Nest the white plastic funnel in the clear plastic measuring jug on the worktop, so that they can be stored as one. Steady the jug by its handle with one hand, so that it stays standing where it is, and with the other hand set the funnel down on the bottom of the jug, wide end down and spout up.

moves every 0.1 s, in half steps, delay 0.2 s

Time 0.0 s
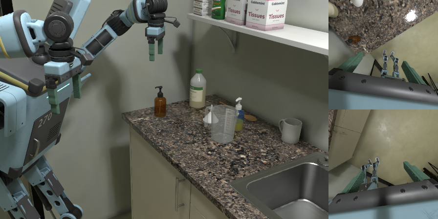C524 R433603479499600500473500404110e359568473 L493605621499600500473500404110e448578676

hold
R501508499e503510494 L501508499e514520501
R504524499501500501500e509530486 L504524499501500501500e534556502
R506540497e515552481 L506544500e544582501
R504550499500500503500e511562479 L506552500500500503500e532578503
R499552501e505564479 L500552500e517560506
R496544501e502556485 L494542500e505544506
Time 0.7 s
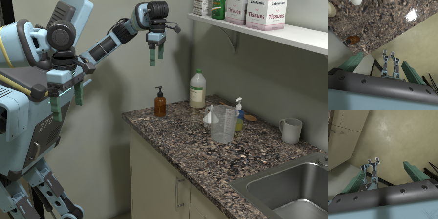C524 R434609478498600501474500404110e361574471 L494612620498600501473500404110e454589677

R497540500e502552490 L496538501e504540504
R499538501e502550490 L500538500e503540503
R500538500e502550490 L500538500e503540503
R499534501500500497500e500548492 L497534500499500499500e503538503
R496532501e499546493 L496530501e501538504
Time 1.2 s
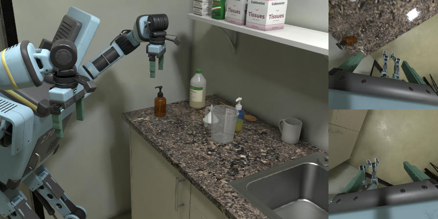C524 R434621479498600500474500404110e363589467 L493624621498600501473500404110e457602678

R496526501e503542497 L496524501e501534499
Re504524499 L499510501501500499500
L500502500
hold
hold
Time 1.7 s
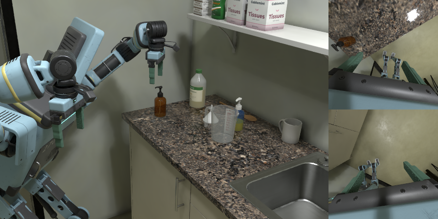C524 R433627479499600500474500404110e363600465 L493630621499600501473500404110e457611678

R500502500
R499502499500500500460 L503502500500500500460
R488510490497502494460 L510506502497500497460
R474522478495504486460 L521514505497500494460
R456536464493504477460 L535522509498502491460
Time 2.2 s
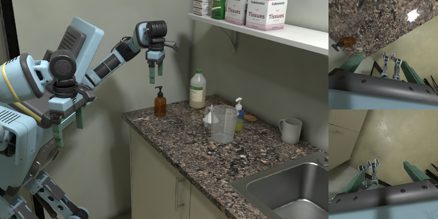C524 R433628478499600500473500404103e363600465 L493630621500600500473500404099e457611678

R443546452490506471464 L548526511495502488469
R437550449489508467500 L557530513495502486500
R439550450489508467500 L562534514494502484500
R454544464491504473500 L555532512495502486500
R470534479494502478500 L545524511495502488500
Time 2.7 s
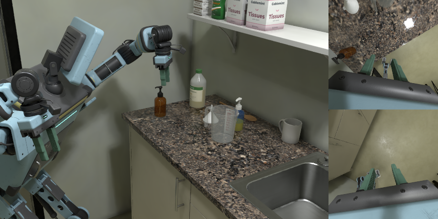C524 R419638467525597491468499405046e344621453 L505637624509599496472499404046e458615681

R481526488494500481500 L538520509496502490500
R486524494494500481500 L536520507498502491500
R502528511495496477500e509576495 L548526511496502487500e501512510
R525530534497490473500 L560532515494502484500
R552522560497484476500 L566534519494502484500
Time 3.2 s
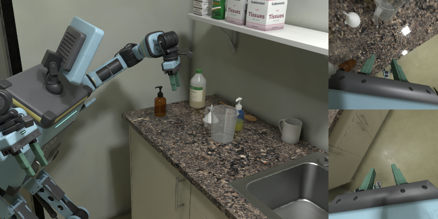C524 R413647463546588486468501405046e343653445 L516643626519598492470499405046e460620684

R571508578498482477500 L567536517494502484500
R580504584501480483500 L567538514494504481500
R580502584502480485500 L564538514494504481500
R580500587501480486500 L559542511494502481500
R580500587501478486500 L553548508492502480500
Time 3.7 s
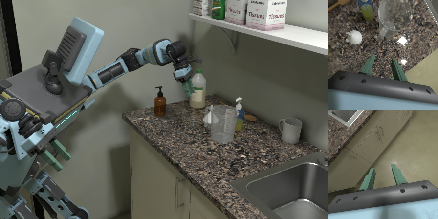C524 R429651481564577493483505402046e343653445 L534653631534593486467498406046e461626687

R581500586502478485500 L541550503494504481500
R581500586502480485500e547402525 L528546498494504484500
R580500584502480485500 L517534495495502488500
R580502584502480485500 L510524496496500493500
R578502583502480485500 L503512497499500496500
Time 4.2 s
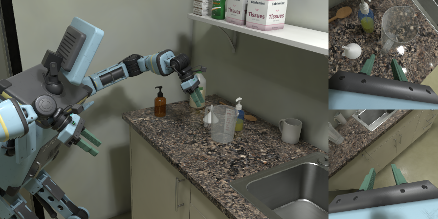C524 R450652505573568507502508400046e349624450 L545665632548585480464498407046e462635691

R573500580502480485500
R554500562502484490500
R538500541502490493500
R522500521
R508500506500498497500
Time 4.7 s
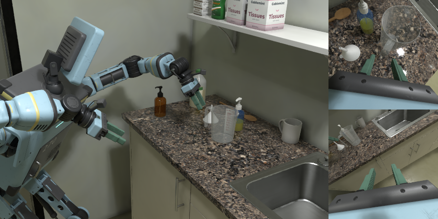C524 R467652524578560520519508402046e368607460 L546668632550584479464498407046e462637693

L500500500
hold
hold
hold
R498504480503500494500 L509516498
R495510459506502489500 L519532494e506506492
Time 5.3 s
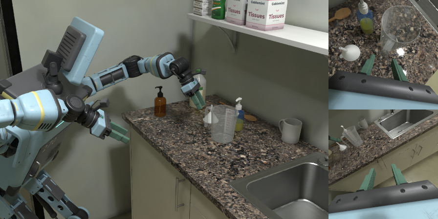C524 R468652526578558522521508403046e371606461 L546668632550584479464498407046e462637693

R492518434509502483500 L520538490e510510488
R490520417514502479500 L520534490e510512488
R486522407514502477500 L519532491e508508488
R486524407514502477500 L516524494500502497495
R484524406515502475500 L509514498
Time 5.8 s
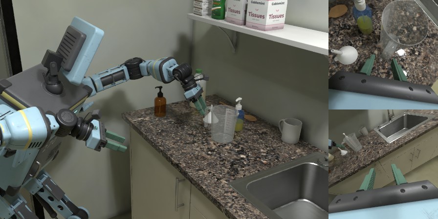C524 R467655513585547525521513403046e362622450 L550675630550584479464498407046e464639690

R484524406515502475500 L504504499500500500500
R487532412515502475500e437644511 L501502499500500500495
R492538423512502475500 L500500500500500500500
R500548462508504482500 L500500503500500500495
R511554503506504489500
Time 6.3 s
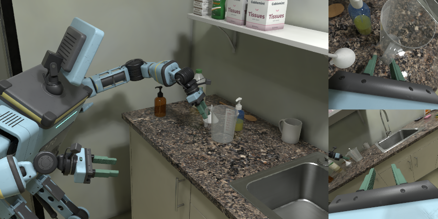C524 R464661489593522529524522406046e342663445 L553679629551584479463499407036e465640689

R514546525503502492500 L501502501500500500495
R512536525
R508522517 L499500499500500500495
R504508507
L500500500500500500495
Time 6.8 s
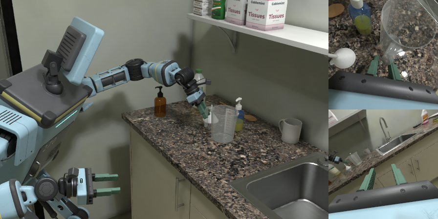C524 R466673488596510528525524406046e341678448 L553679629551584479463499407027e465640689

hold
R500500500
R505498512 L497498497500494500500
R513494529499498501500 L495498494500488500500
R521490546496496501500e548536502 L491498490500482500500
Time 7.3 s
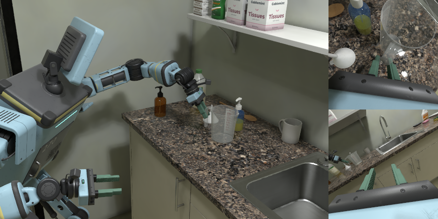C524 R467674489596510528525524406046e342679448 L553679629551584479464499407022e465640689

R527488559494496503500e566558510 L487498485500478500500
R529488571494494503500e580564516 L487498482499476499500
R533484581494494503500e595558521 L487498480499472499500
R536482587494494503500e609550528 L484500479499468501500
R537480591493494504500e617542534 L486498475499468501500
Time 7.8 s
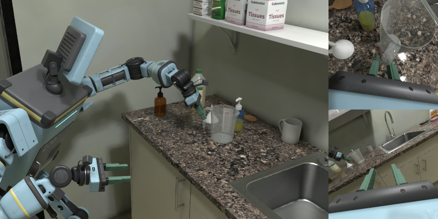C524 R473672504594513531528520406046e356691450 L550679626554584490483499402022e466637686

R537482591493492504500 L487500477499468499500
R537480591493492504500 L488500475499468499500
R537482591493494504500 L488498475500468500500
R538482590493494504500e604494549 L491498476500468500500
R537482591494494503500e598486551 L494500476500468500500
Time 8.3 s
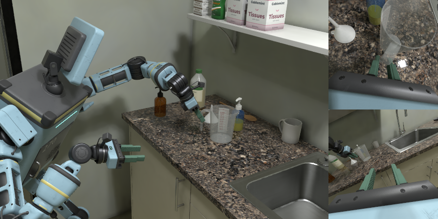C524 R482666528592518535533515407046e387701461 L546678619554584506513498401022e469634678

R537482588494494503500e589484556 L496500474499468499500
R536482589493492504500e585482563 L496500474499468499500
R533482584493494504500 L497500476500470500500
R529486574494496503500 L498500480500474500500
R523488555496496501500 L498500483500480500500
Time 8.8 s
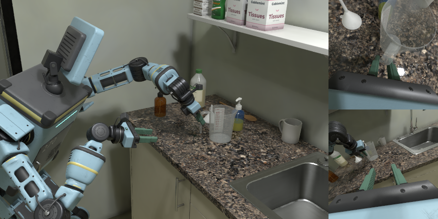C524 R492662553589523539538510408046e413698476 L545678613550584522543498410022e472632665

R515492535 L501500489500486500500
R506498516499498501500
hold
hold
hold
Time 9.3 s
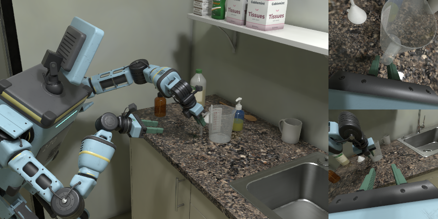C524 R497660563588525541540507409046e423694486 L545678610546584530555499417022e474632655

hold
L500500500500500500524
hold
hold
hold
hold
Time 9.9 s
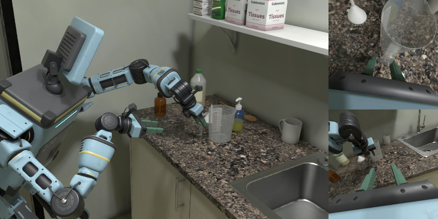C524 R497660563588525541540507409046e423694486 L545678610546584529555499416044e474632656

L494488497
L486470491
L474448483
L466430480500500500495
L479432503498504504500
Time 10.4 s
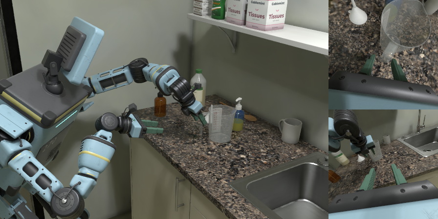C524 R497660563588525541540507409046e423694486 L543674608546584529555499416046e473630655

L505450544498512507500
R511504512 L528472575497516508495
R526508528499498499500 L538484587495520510500
R543514547499494496500 L543490588495520510500
R557518562499492493500e526506552 L543494588497518508500
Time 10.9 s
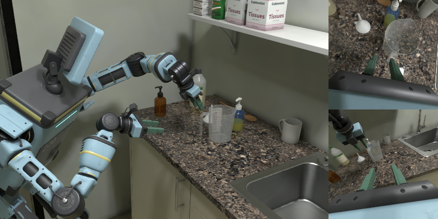C524 R498660565588525541541507409046e424694486 L542661617544587523547500412036e470625662

R568520571497494494500e530504562 L540496588498518510500
R570522577497494494500e531498567 L540498588498518510500
R570522577498492491500e528492566 L538504590498516507500
R569524575499492493500e525490566 L538514590498514507500
R567522574497492494500e525484566 L534518585498512504500
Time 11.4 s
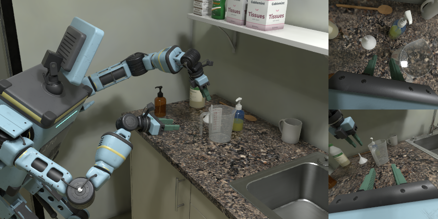C524 R515665583586521546547504412046e431694501 L553659641539591513531500405036e468628673

R565522571497492494500 L530524581500510503500
R551516559497494494500 L522524566500506503500
R536510540499496496500 L515518546
R520506522 L507510523500502500500
L502504509
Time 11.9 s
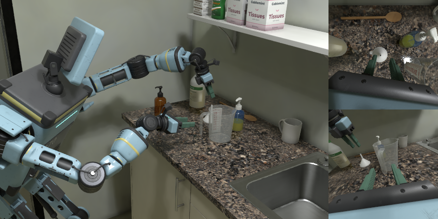C524 R531670601584518551552499415046e437689518 L561665662537593508522500403036e469633677

hold
hold
hold
hold
R514504509e507484507 L503520497
R526506520e512470519 L506542495
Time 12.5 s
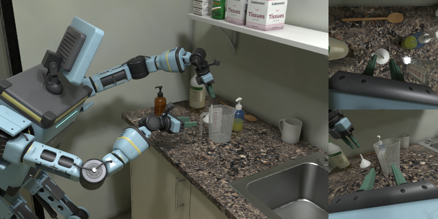C524 R532671603584517552553499415046e438688521 L562666664537593508522500402036e469634678

R530506524e512470525 L506552497
R527506521e512470525 L503548497
R526506517e510468520 L500540497
R526504517e509470524 L499534499500500500496
R526506514 L501522501
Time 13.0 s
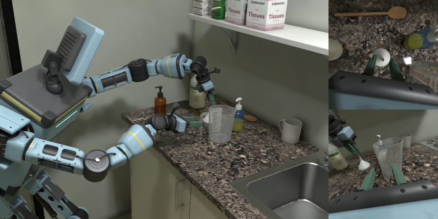C524 R539672608584517552553499415046e440682525 L562676663537593508522500402036e469638679

R521504514 L501508501500500500496
R511502506
L499498499500500500496
hold
R500500500500500500496 L500500500500500500496
